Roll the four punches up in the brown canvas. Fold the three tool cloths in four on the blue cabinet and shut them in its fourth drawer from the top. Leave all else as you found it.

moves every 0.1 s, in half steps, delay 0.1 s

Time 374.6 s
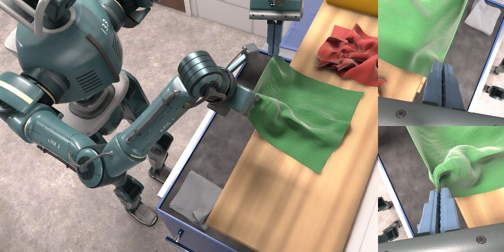C559 R508668362540588525574485435003e432668326 L526669394495586449406514532002e506671474

R443498517488488503500e469484467 L451498531499512491500e496502544
R445498516487490501500e470480471 L455498531500512493500
R450500517488492500500e473476477 L459500529500510493500
R456502516491494501500e472476479 L462502527500506493500
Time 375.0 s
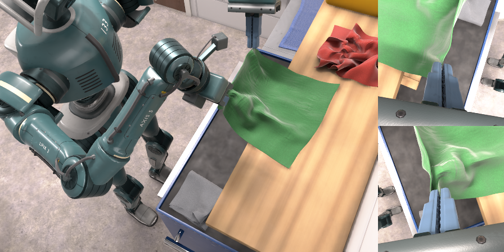C559 R496668366538590520579479442003e426664319 L516669401497586449411520540002e505672483

R459502517491494501500e473480481 L460502523500506496500
R460504519490494499500e480486486 L462504522500506496500
R462506518490494499500 L465506523501506495500
R463506517490496499500 L466508522501506495500
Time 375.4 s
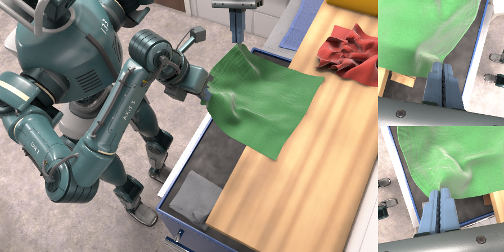C559 R487669369538591515581475448003e421660316 L507669406498586449413524544002e505674488

R466508517493496500500e487486494 L469508518500506493500
R468510516493494500500e478478490 L471510517500506493500
R476508510493496500500 L476510514501506497500
R483506507495498499500 L483508510501504497500
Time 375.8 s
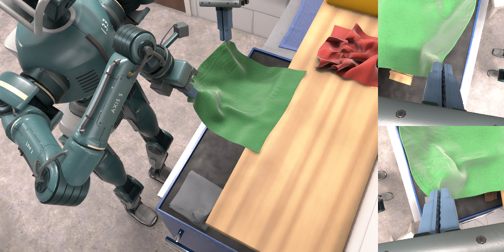C559 R480671373538592510583471452003e418657314 L500671410500586449416528547002e504675493

R493504504497498499500
hold
R500500500 L500500500
hold
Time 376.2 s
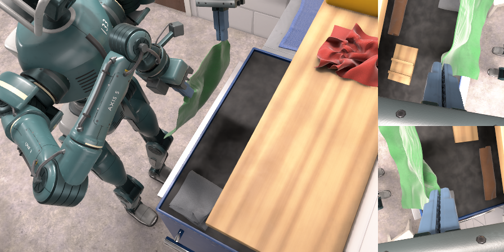C559 R479671373539592509583470453003e418657314 L500672411500586450417528548002e503675493

hold
hold
hold
hold
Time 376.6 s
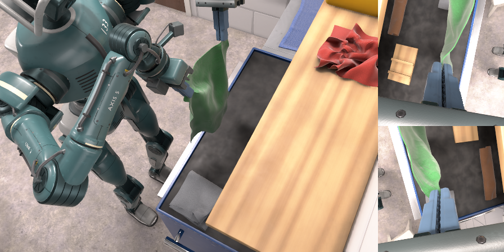C559 R479671373539592509583470453003e418657314 L500672411500586450417528548002e503675493

hold
hold
hold
hold
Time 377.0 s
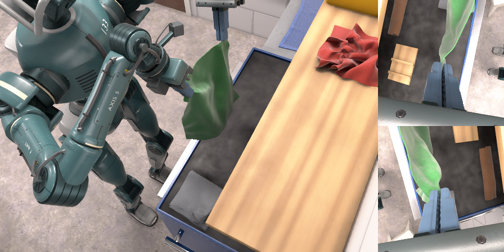C559 R479671373539592509583470453003e418657314 L500672411500586450417528548002e503675493

hold
hold
hold
hold
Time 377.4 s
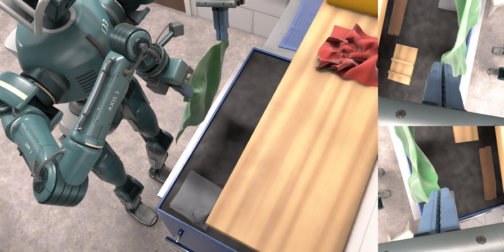C559 R479671373539592509583470453003e418657314 L500672411500586450417528548002e503675493

hold
hold
hold
hold
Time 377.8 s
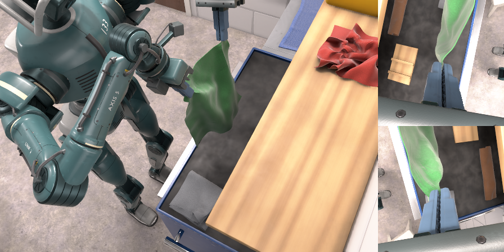C559 R479671373539592509583470453003e418657314 L500672411500586450417528548002e503675493

hold
hold
hold
hold
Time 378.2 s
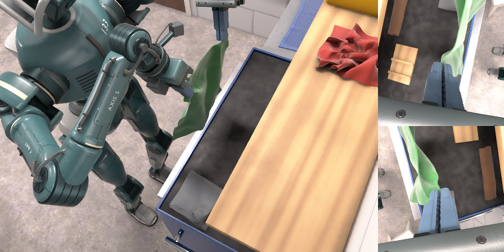C559 R479671373539592509583470453003e418657314 L500672411500586450417528548002e503675493

hold
hold
hold
hold
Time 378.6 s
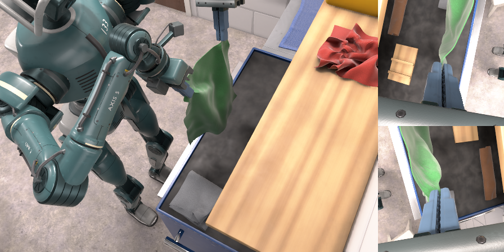C559 R479671373539592509583470453003e418657314 L500672411500586450417528548002e503675493

hold
hold
hold
hold
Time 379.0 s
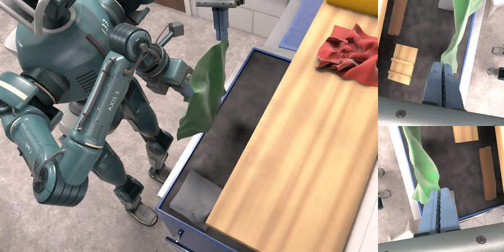C559 R479671373539592509583470453003e418657314 L500672411500586450417528548002e503675493

hold
hold
hold
hold
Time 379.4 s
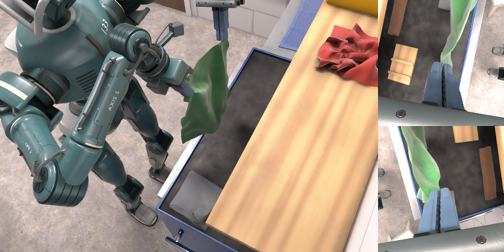C559 R479671373539592509583470453003e418657314 L500672411500586450417528548002e503675493

hold
hold
hold
hold
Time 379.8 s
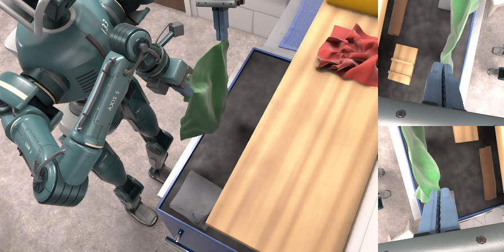C559 R479671373539592509583470453003e418657314 L500672411500586450417528548002e503675493

hold
hold
hold
hold
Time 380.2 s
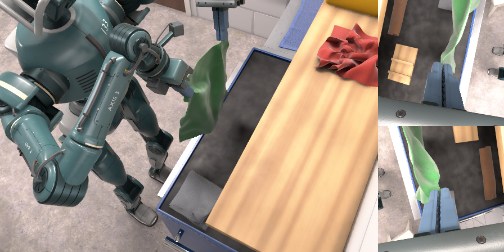C559 R479671373539592509583470453003e418657314 L500672411500586450417528548002e503675493

hold
hold
hold
hold
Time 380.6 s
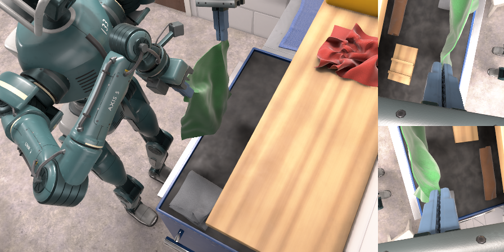C559 R479671373539592509583470453003e418657314 L500672411500586450417528548002e503675493

hold
hold
hold
hold
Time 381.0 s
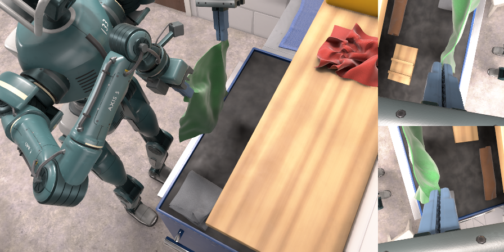C559 R479671373539592509583470453003e418657314 L500672411500586450417528548002e503675493

hold
hold
hold
hold
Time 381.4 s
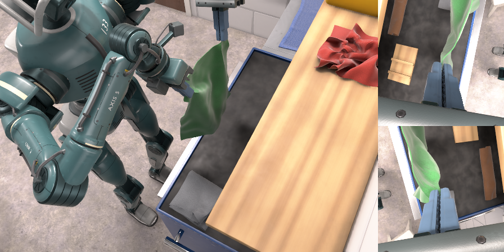C559 R479671373539592509583470453003e418657314 L500672411500586450417528548002e503675493

hold
hold
hold
hold
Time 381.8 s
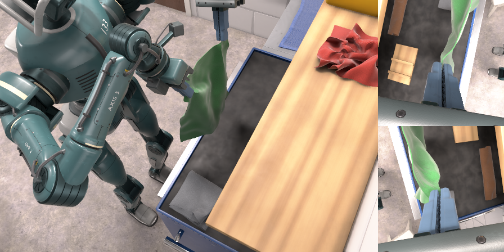C559 R479671373539592509583470453003e418657314 L500672411500586450417528548002e503675493

hold
hold
hold
hold
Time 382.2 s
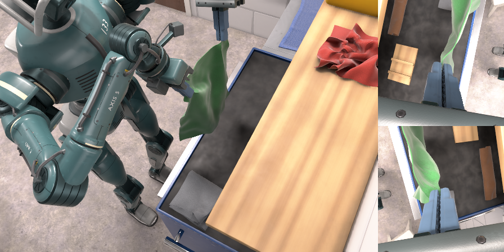C559 R479671373539592509583470453003e418657314 L500672411500586450417528548002e503675493

hold
hold
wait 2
R497506502497500499500 L497506502
R492514502496502500500 L494514506501500497500
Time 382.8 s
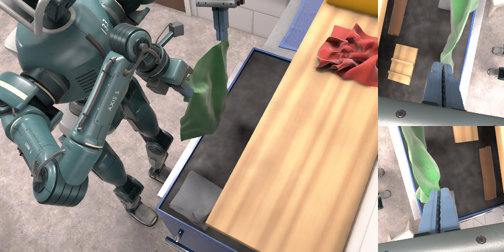C559 R479671373539592509583470453003e418657314 L500672411500586450417528548002e503676494

R489520504495502499500 L493520508502500496500
R489524504495502499500 L492526509504498495500
R489528504495502499500 L492528509505498493500
R489528504493502500500 L492526509505498493500
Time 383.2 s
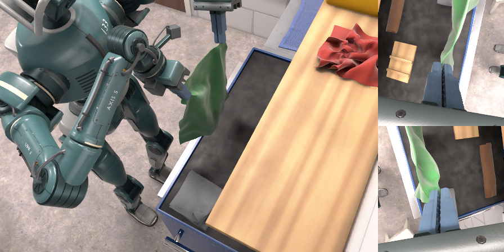C559 R476676374540592505582467453003e417659313 L498677413504587452417530548002e502678497

R489526504493502500500 L492526507503498494500
R491524505495502499500 L492526507502498496500
R493522504495502499500 L495524507502498496500
R492522502494500501500 L497524506504500495500
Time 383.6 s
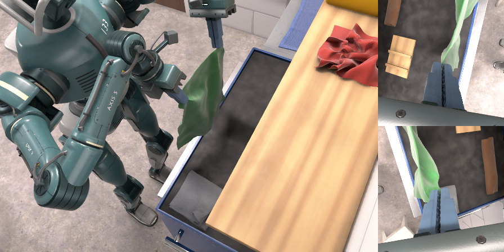C559 R474683375541591499580464453003e418660313 L496683415509588454418533547002e502679499

R494522501494500501500 L496522505504500495500
R495522503495502499500 L496522505502498496500
R495522503496502500500 L496520505501498495500
R497520502496502500500 L498520504501498495500
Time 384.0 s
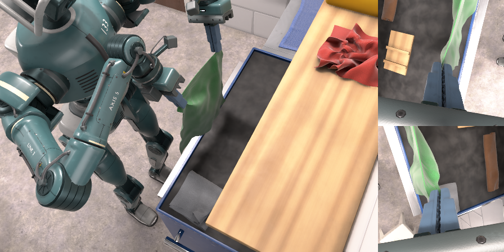C559 R473687375541591495580462454003e419661314 L495688416512589456419534547002e501681501

R497516499 L499516503502498496500
R497510499497500499500 L498510501
R499504498 L500504500502500499500
hold
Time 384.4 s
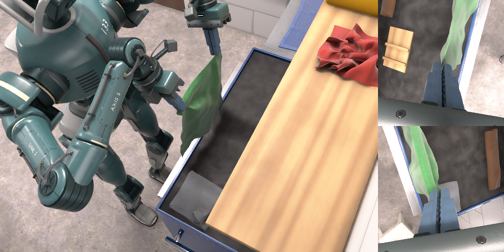C559 R472690375540591493580461454003e419662314 L495691416515589457419536547002e501682501

hold
R500500500
L500500500
hold
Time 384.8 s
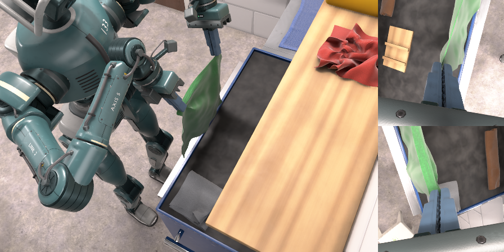C559 R472690375541591493580461454003e419662314 L495691416515589458419536547002e501682501

hold
hold
hold
hold
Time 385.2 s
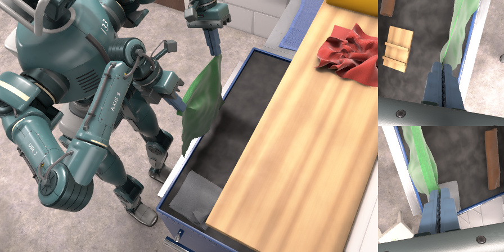C559 R472690375541591493580461454003e419662314 L495691416515589458419536547002e501682501

hold
hold
hold
hold
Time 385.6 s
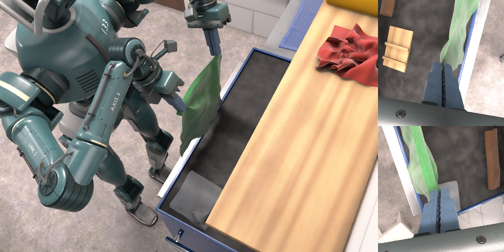C559 R472690375541591493580461454003e419662314 L495691416515589458419536547002e501682501

hold
hold
hold
hold
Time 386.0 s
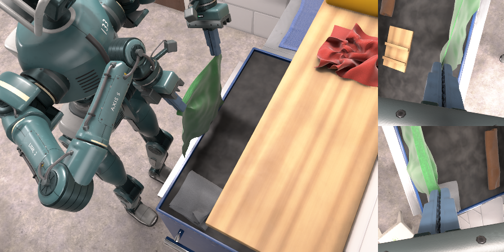C559 R472690375541591493580461454003e419662314 L495691416515589458419536547002e501682501

hold
R505504501 L505504501499500498500
R514510504499500498500 L513510502498500497500
R521518504498500497500 L519516505498500497500
R525522504499500494500 L524522505497500495500
R526524501499500494500 L528524500497500495500
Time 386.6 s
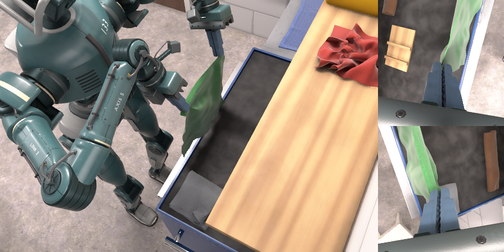C559 R476693376542590492579459454003e421664315 L498693417517588456420538546002e499684505

R526524497499500494500 L529526497497500495500
R527528491496500493500e502510499 L528526493497500495500
R528530488496498493500e499508498 L529528490496500493500
R530530487496498493500e501516497 L531530489496498493500
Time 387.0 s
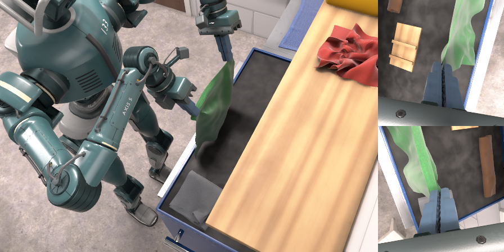C559 R482699375547588490577454455003e421666314 L504699416520587454422542545002e497687507

R531532486497500495500 L534532487496498493500
R533532485497500495500 L535532484497500495500
R534534483496500493500 L535534484497500495500
R536534482496500493500 L534534483498500492500
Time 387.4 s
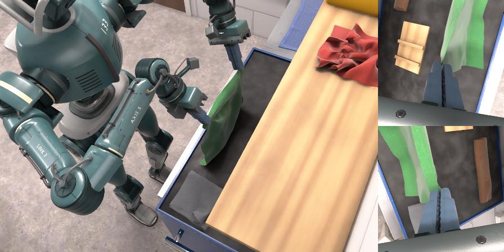C559 R489706372550586489575450457003e422671314 L512707413524584452423547544002e497691508

R535534480497500495500 L536534482496500493500
R535532480497500495500 L536532482497500495500
R534534483496500493500 L536532482497500495500
R534532483496500493500 L536532482496500493500
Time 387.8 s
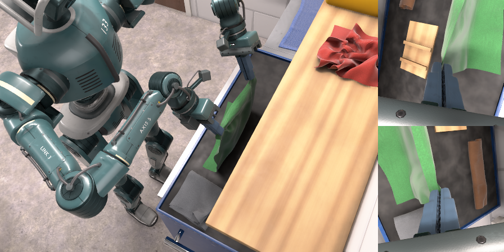C559 R497714368554583486573446458003e423676314 L520714409528582450425551543002e497694506

R533530481497500495500 L534530483496500493500
R530528480497500495500 L531528482496500493500
R530528480496500493500 L531528482497500495500
R531526482496500493500 L531528482497500495500e503508489
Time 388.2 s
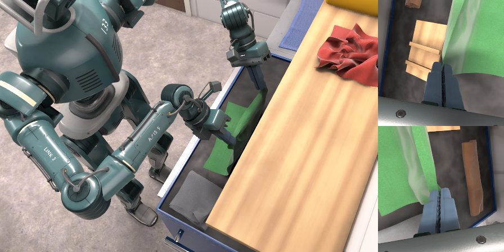C559 R504720363558580484570442459003e423680315 L527721404531579448428556541002e497698504

R531526482497500495500 L532526484496500493500
R530528480497500495500 L532524484496500493500
R530526480497500495500e506510506 L531526482497500495500
R530526480497500495500e506508506 L531526482497500495500
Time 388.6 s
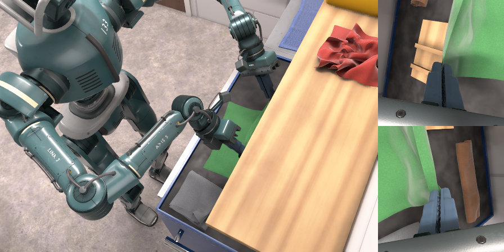C559 R512727359561577482568437461003e424683316 L535728400535576445431560540002e498700501

R531526482496500493500 L532526484497498495500
R529524483496500493500 L531524482496498493500
R530524480495500496500 L531524482498500492500
R530524480497500495500 L531524482499500494500
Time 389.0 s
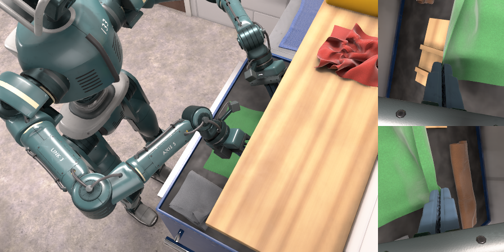C559 R519733355564574480565434463003e426686318 L542733396538573444434564538002e498703497

R529522483497500495500 L532522484497500495500
R523518484497500495500 L525516488
R516512488498500497500 L518512492498500497500
R509506495
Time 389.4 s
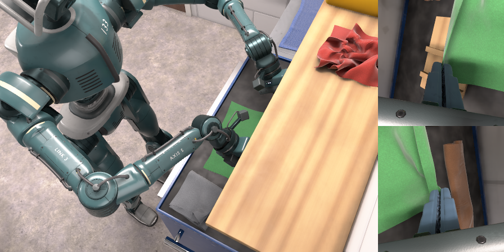C559 R524737352567572479563431464003e427689319 L547737393540572443435566537002e498706494

hold
hold
hold
hold
R496496500 L495494503
